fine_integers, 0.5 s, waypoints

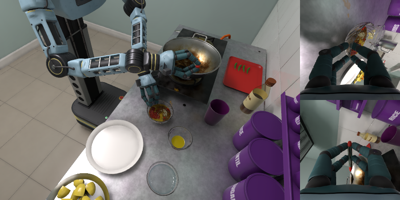R 690 -156 281, 90 43 0, 13 -28 -95, 4, tips 18 -10 131, 19 10 130, -19 11 130, -19 -10 131. L 568 -223 49, 57 -45 -69, 62 -31 72, 1, tips 19 7 131, 19 -10 131, -19 -8 130, -19 10 131. Camera 725 -671 668, -22 58 -79, 90 43 6
69040,-15641,28067,-15484,6651,-11125,399,1802,-1038,13060,1857,982,13048,-1857,1091,13028,-1857,-990,13084,56831,-22305,4868,20443,11748,3812,85,1854,730,13079,1857,-975,13081,-1857,-753,13040,-1857,983,13077

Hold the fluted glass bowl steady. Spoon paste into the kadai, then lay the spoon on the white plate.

68010,-13126,28551,-17295,3554,-13983,0,1764,664,12260,1957,-1619,11547,-1757,-1818,11224,-1757,1596,11594,56819,-22304,4926,20419,11726,3836,0,1870,-101,12674,1857,325,12580,-1857,646,12342,-1857,-595,12293
